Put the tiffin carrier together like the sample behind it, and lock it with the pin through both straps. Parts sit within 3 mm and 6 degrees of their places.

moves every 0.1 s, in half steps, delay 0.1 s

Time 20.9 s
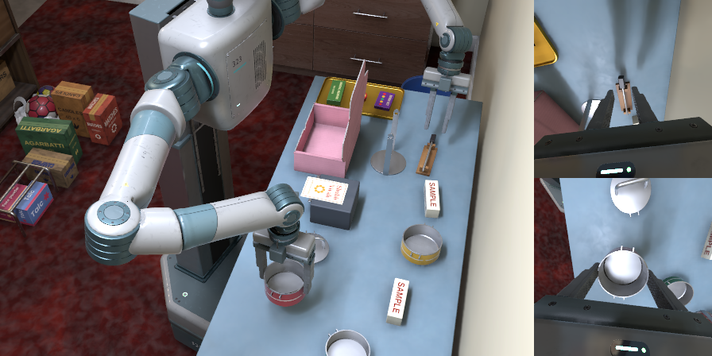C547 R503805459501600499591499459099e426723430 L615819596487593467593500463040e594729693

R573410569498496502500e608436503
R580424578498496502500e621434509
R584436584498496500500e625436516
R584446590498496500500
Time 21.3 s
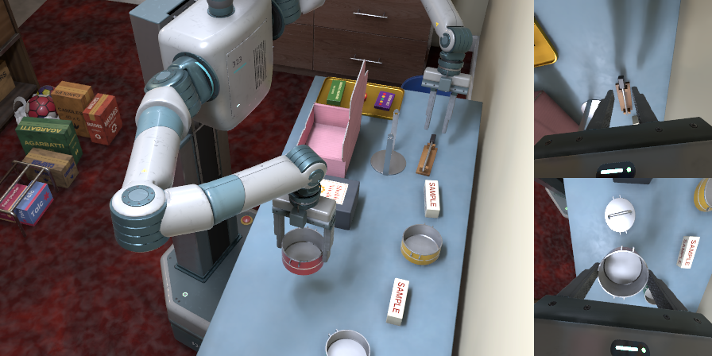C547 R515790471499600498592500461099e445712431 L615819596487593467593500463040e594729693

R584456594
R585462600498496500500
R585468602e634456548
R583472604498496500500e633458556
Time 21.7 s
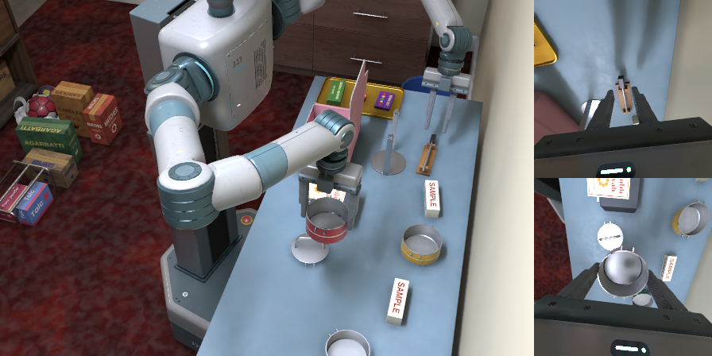C547 R530783486499600497593500463099e468705437 L615819596487593467593500463040e594729693

R581476606498496500500e627462562
R579480611e625468570
R577482613498496498500
R573484613498496498500
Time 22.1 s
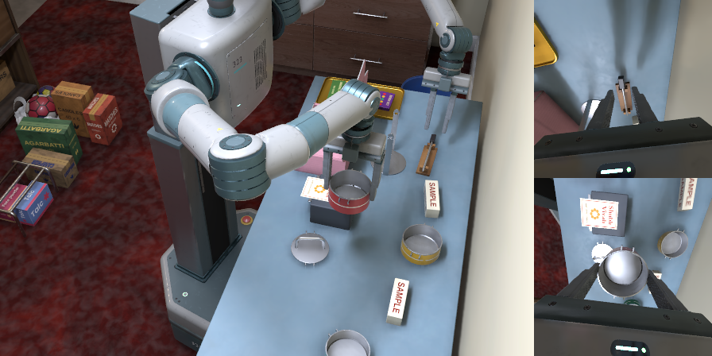C547 R544779504498600495593500464099e489698449 L615819596487593467593500463040e594729693

R571486613498496500500
R569488615498496500500e604482591
R567490617e601484600
R563490619498496498500e593486602
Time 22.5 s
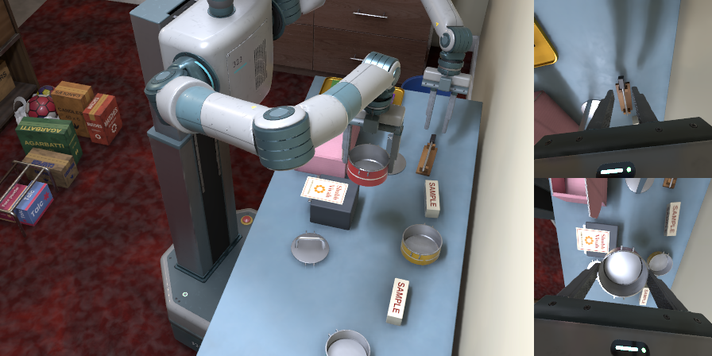C547 R557776523497600494594500467099e508695464 L615819596487593467593500463040e594729693

R562492621e587492604
R560494623500496500500e583496610
R558498624500496500500
R554500624498496500500
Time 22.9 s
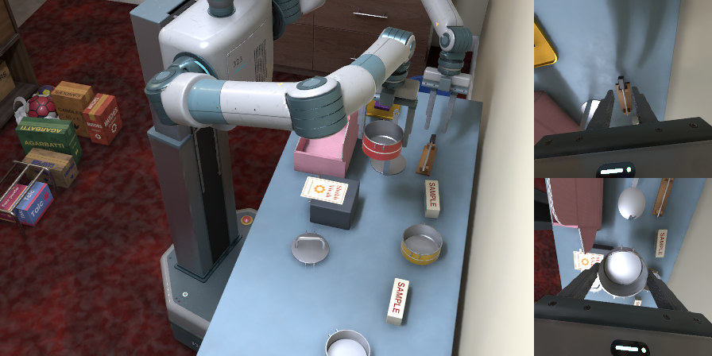C547 R568775544497600493595500468099e523694483 L615819596487593467593500463040e594729693

R550504626
R546508626498498498500
R539516620
R533528609500496498500
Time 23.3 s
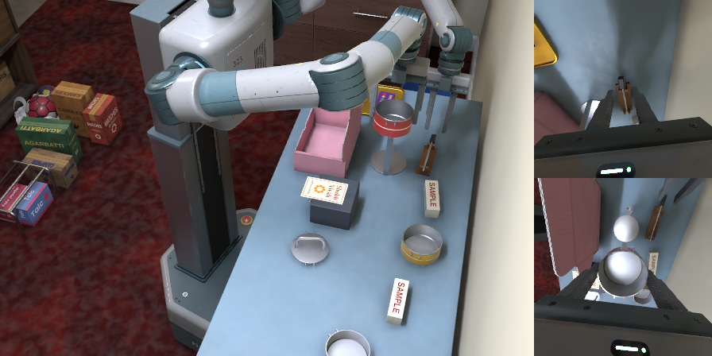C547 R577775565497600491595500470099e533696503 L615819596487593466593500463040e594729693

R522538583
R510542548
R503534520
R498520504
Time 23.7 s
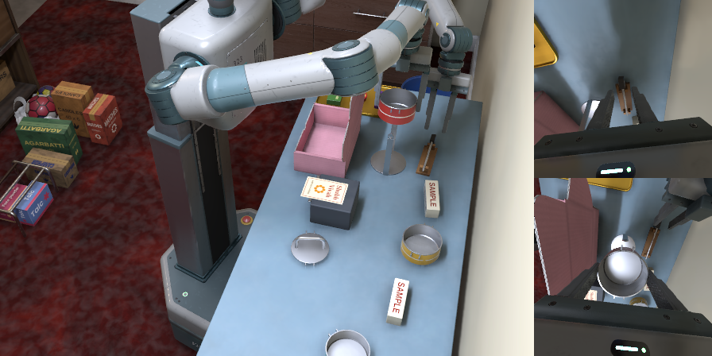C547 R580781578497600491596500471099e538701513 L615819596487593466593500463040e594729693

hold
hold
hold
hold
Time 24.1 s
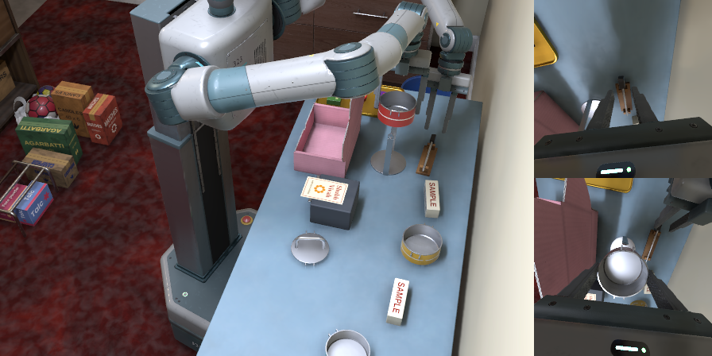C547 R581783579498600491596500471099e538701513 L615819596487593466593500463040e594729693

hold
hold
R496500498
R496500496
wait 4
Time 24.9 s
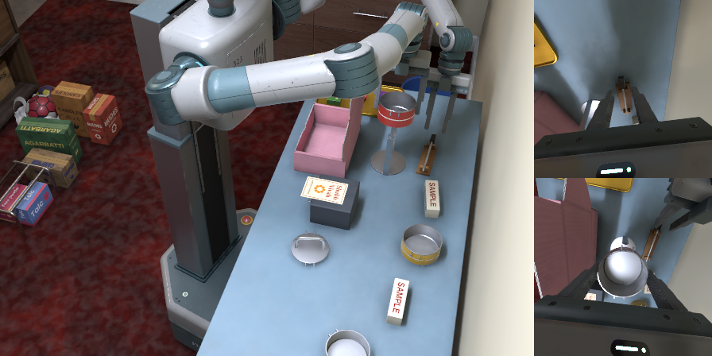C547 R580783578498600491596500471099e538701513 L615819596487593466593500463040e594729693

R494508500498500500500
R494516498498498500500
R494522498
R496520500
R496516504
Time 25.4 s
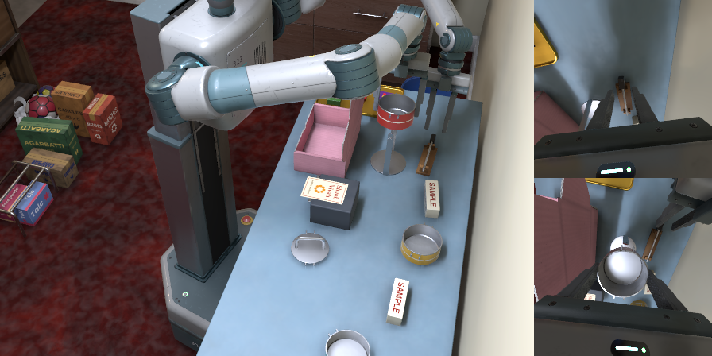C547 R580786578498599490596500472099e538703513 L615819596487593466593500463040e594729693

R498512508
R498510506506500498500
R496512502510500498500
R496514494514500495500
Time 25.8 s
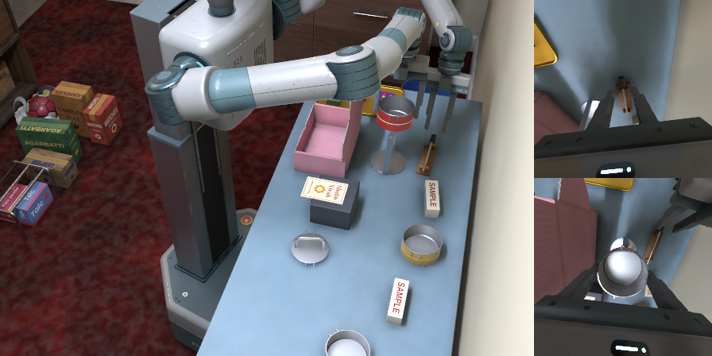C547 R580788579498600492596500472099e539704512 L615819596487593466593500463040e594729693

R496518492516500495500
R496532492e497518470
R496548496
R496562498
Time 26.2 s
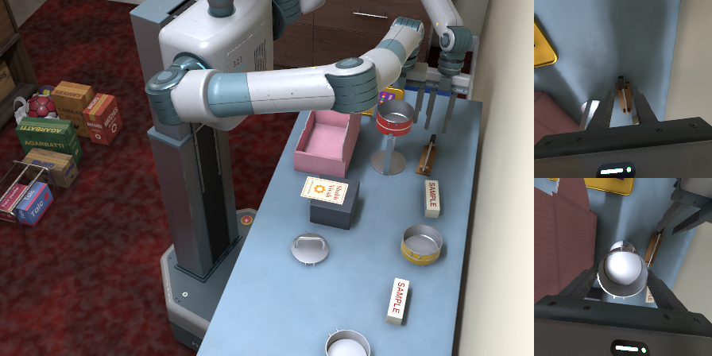C547 R580793578500600499596500472099e538707507 L615819596487593466593500463040e594729693

R498570500
R496574500
R496574498
R496574500
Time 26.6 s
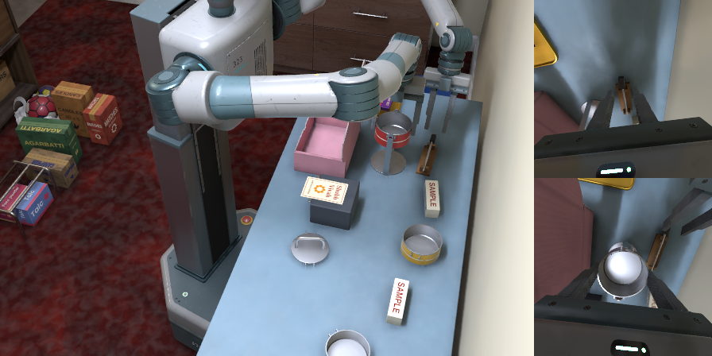C547 R580805578500600499596500472099e540715507 L615819596487593466593500463040e594729693

R498574500
R498576500
R498574498
R496564500
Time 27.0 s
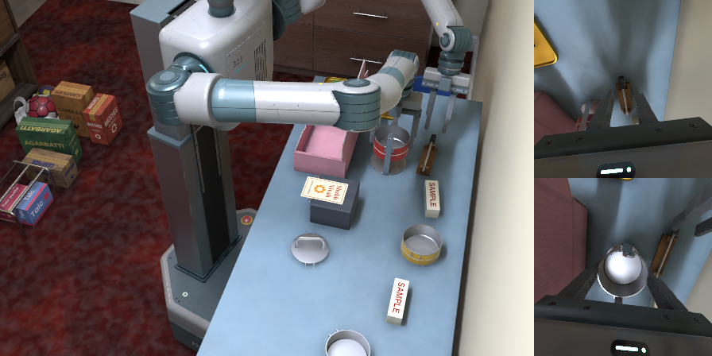C547 R580818578500600499596500472099e541723508 L615819596487593466593500463040e594729693

R498550500
R498538500
R498528498
R496518498
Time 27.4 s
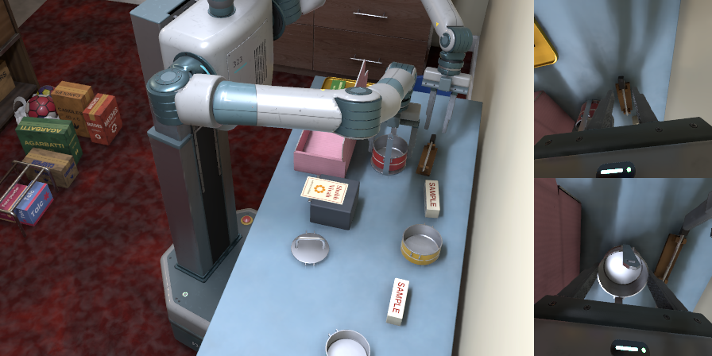C547 R580825578500600499596500472099e542728509 L615819596487593466593500463040e594729693

hold
hold
R498500500500500500500
hold
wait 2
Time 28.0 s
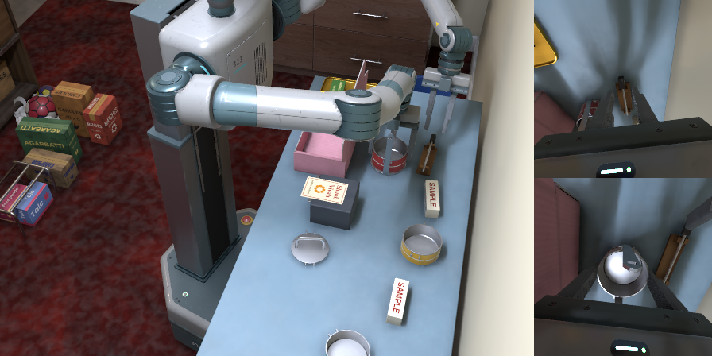C547 R580826578500600500596500472099e542728509 L615819596487593466593500463040e594729693

R498500500500500500529
hold
hold
hold
hold
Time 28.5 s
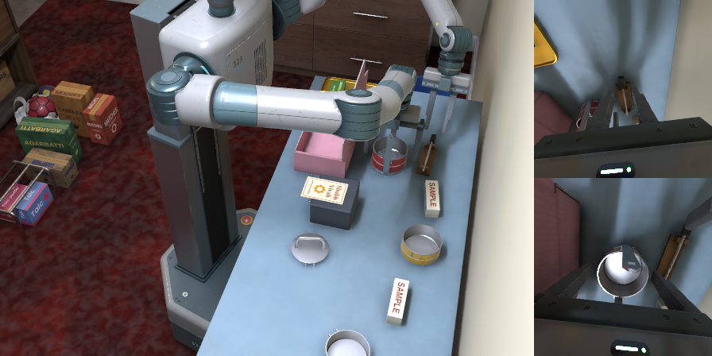C547 R580826578500600500596500472128e542728509 L615819596487593466593500463040e594729693

R496486498
R496466498
R496430498
R498400498
R498380494
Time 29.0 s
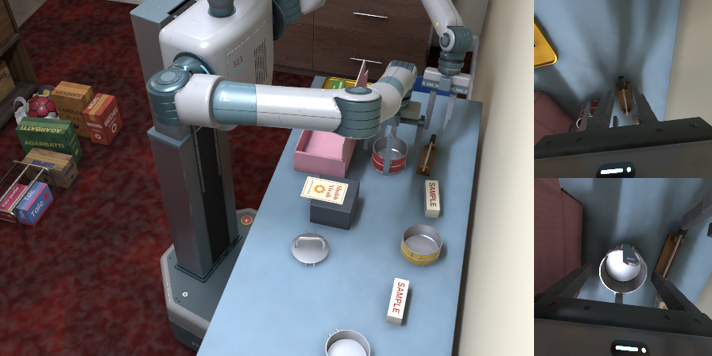C547 R580819578500600500596500472128e541722508 L615819596487593466593500463040e594729693

R499374484500502500500
R502396452498504500500
R506426414500506500500
R511464383500508500500
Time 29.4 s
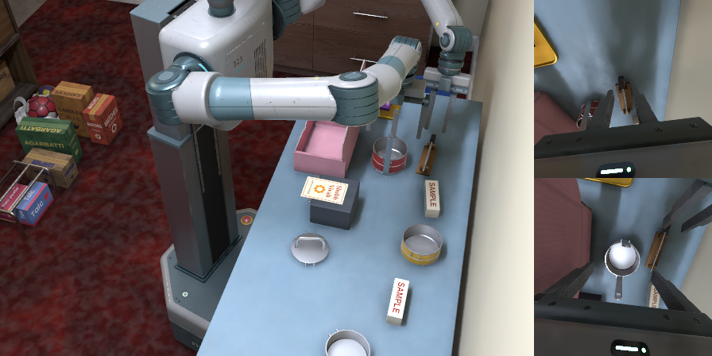C547 R580799574501600499596499471128e537711502 L615819596487593466593500463040e594729693

R512490369500508500500
R512508365500510500500
R512520365500510500500e460510418
R512528365500510502500
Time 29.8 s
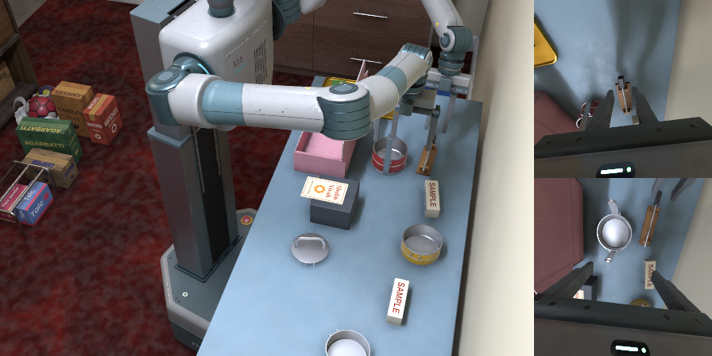C547 R583797552501600500594499466128e530711486 L615819596487593466593500463040e594729693

R512532367500510500500
R512536367498510500500
R512536367498510500500
R512538367498508500500
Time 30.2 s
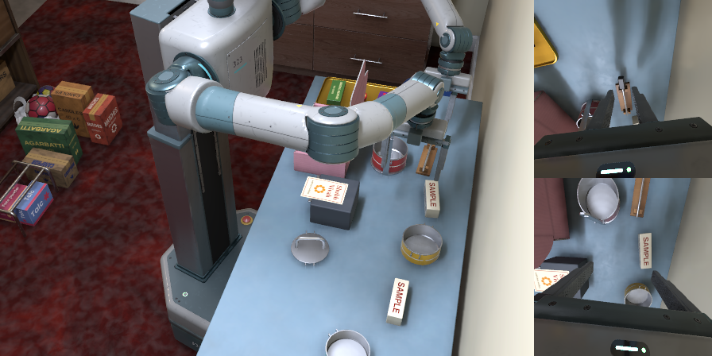C547 R585802530500600500592500460128e523715474 L615819596487593466593500463040e594729693

R512542369500508500500
R512548373500508500500
R511550379500508500500
R508552402
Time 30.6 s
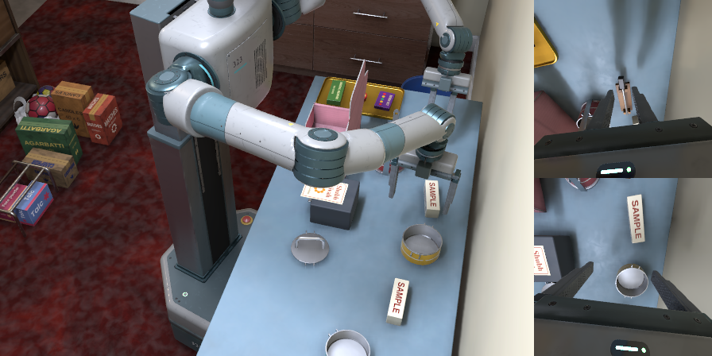C547 R588809508499600500590501456128e517722465 L615819596487593466593500463040e594729693

R505548430498506498500
R502536462
hold
hold
